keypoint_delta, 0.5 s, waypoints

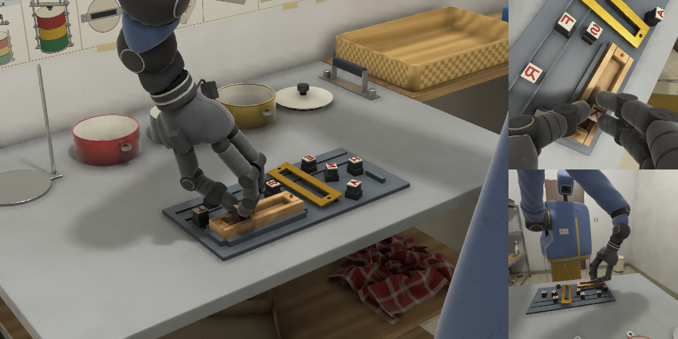R -38 587 1065, 41 91 9, 84 -34 -43, 6, tips 0 -15 175, 15 12 177, -15 16 178. Camera 1465, -1 45 89, 100 2 0

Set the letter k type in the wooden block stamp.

R501507499508498497497502502t500504499i500498499m500492497
